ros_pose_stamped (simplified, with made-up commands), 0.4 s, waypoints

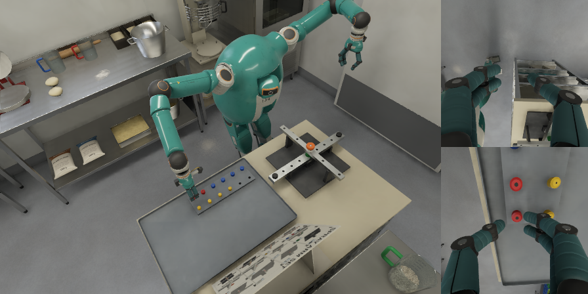R 270 -658 60, 3 0 -100, 99 -13 3, 28, tips 0 -23 146, 12 22 147, -12 22 146. L 340 369 221, 1 0 -100, 99 -14 1, 40, tips 0 29 146, 12 -29 146, -12 -28 146. Base. Camera 892 -880 1099, -53 36 -76, 65 75 -10
right_pose: {position: {x: 0.2696, y: -0.6577, z: 0.0601}, orientation: {x: 0.751, y: 0.660, z: 0.012, w: 0.012}}
right_gripper: {position: 0.0277}
right_thumb: {thumb_x: 0.0000, thumb_y: -0.0232, thumb_z: 0.1457}
right_index: {index_x: 0.0115, index_y: 0.0215, index_z: 0.1467}
right_middle: {middle_x: -0.0115, middle_y: 0.0217, middle_z: 0.1464}
left_pose: {position: {x: 0.3404, y: 0.3689, z: 0.2210}, orientation: {x: 0.755, y: 0.655, z: 0.002, w: 0.004}}
left_gripper: {position: 0.0401}
left_thumb: {thumb_x: 0.0000, thumb_y: 0.0289, thumb_z: 0.1460}
left_index: {index_x: 0.0115, index_y: -0.0285, index_z: 0.1465}
left_middle: {middle_x: -0.0115, middle_y: -0.0282, middle_z: 0.1462}
base: {forward: 0.0000, left: 0.0000, turn_left: 0.000}

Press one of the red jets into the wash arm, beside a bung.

right_pose: {position: {x: 0.2726, y: -0.6588, z: 0.0370}, orientation: {x: 0.751, y: 0.660, z: 0.011, w: 0.013}}
right_thumb: {thumb_x: 0.0000, thumb_y: -0.0236, thumb_z: 0.1458}
right_index: {index_x: 0.0115, index_y: 0.0216, index_z: 0.1467}
right_middle: {middle_x: -0.0115, middle_y: 0.0218, middle_z: 0.1464}
left_pose: {position: {x: 0.3410, y: 0.3686, z: 0.2206}, orientation: {x: 0.755, y: 0.655, z: 0.002, w: 0.003}}
left_gripper: {position: 0.0403}
left_thumb: {thumb_x: 0.0000, thumb_y: 0.0290, thumb_z: 0.1460}
left_index: {index_x: 0.0115, index_y: -0.0290, index_z: 0.1467}
left_middle: {middle_x: -0.0115, middle_y: -0.0287, middle_z: 0.1469}
base: {forward: 0.0001, left: -0.0002, turn_left: 0.000}
